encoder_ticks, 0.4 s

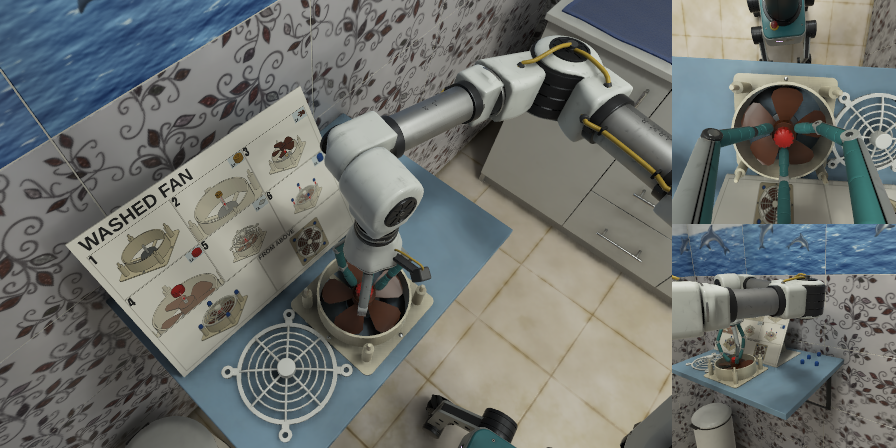R joints 90 33 -84 102 -93 94 -166, 482 -42 61, 0 0 -100, 58 81 0, 37, tips 0 -25 199, 21 12 200, -22 12 199. Torso joints 312. Base. Camera 347 270 829, 28 -44 -85, -83 -56 2
3069,2420,1090,3204,993,3118,162,37,0,-25,199,21,12,200,-22,12,199,312,0,0,2048

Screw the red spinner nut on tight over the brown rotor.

3069,2420,1090,3203,993,3119,157,28,0,-20,199,16,10,200,-18,10,199,312,0,0,2048
